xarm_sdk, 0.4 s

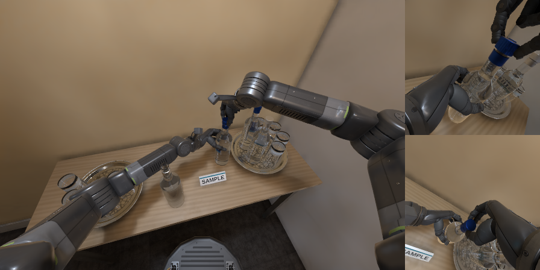R 530 -100 290, 0 1 -100, 98 18 0, 23, tips 14 28 124, 24 67 125, 5 64 124, -10 42 56, -22 41 51. L 531 -102 151, -9 -87 -48, -99 11 -1, 65, tips 16 -6 124, 22 -86 125, 5 -86 125, -12 -86 121, -27 -83 109. Base. Head 0 47. Camera 75 -2 700, 67 0 -74, 0 -100 0
right.set_servo_cartesian([529.8, -99.9, 290.5, 180.0, -0.3, 100.6])
right.set_gripper_position(203)
right.move_thumb(14.0, 27.6, 123.9)
right.move_index(23.7, 66.7, 125.0)
right.move_middle(5.3, 64.3, 124.3)
right.move_ring(-9.8, 42.2, 56.3)
right.move_little(-21.9, 41.5, 51.0)
left.set_servo_cartesian([530.9, -102.4, 151.2, -178.6, -61.5, -97.3])
left.set_gripper_position(578)
left.move_thumb(16.2, -5.6, 124.5)
left.move_index(22.3, -85.5, 125.5)
left.move_middle(5.2, -86.4, 125.1)
left.move_ring(-11.6, -86.2, 121.1)
left.move_little(-27.2, -82.9, 109.0)
base.move(0.0, 0.0, 0.0)
head.move(-0.1, 47.0)

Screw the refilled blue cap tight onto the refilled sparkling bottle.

right.set_servo_cartesian([532.0, -98.6, 291.3, 179.8, 0.1, 61.0])
right.set_gripper_position(71)
right.move_thumb(19.4, 61.2, 110.0)
right.move_index(21.2, 49.3, 119.1)
right.move_middle(5.3, 51.0, 118.4)
right.move_ring(-10.8, 43.1, 55.4)
right.move_little(-21.6, 41.6, 51.0)
left.set_servo_cartesian([528.6, -100.7, 142.3, -179.7, -61.0, -96.4])
left.set_gripper_position(447)
left.move_thumb(13.6, -53.7, 112.9)
left.move_index(20.2, -58.7, 121.1)
left.move_middle(5.4, -72.0, 123.0)
left.move_ring(-11.8, -78.0, 121.0)
left.move_little(-27.2, -83.5, 108.9)
base.move(-0.1, 0.2, 0.0)
head.move(0.0, 47.0)
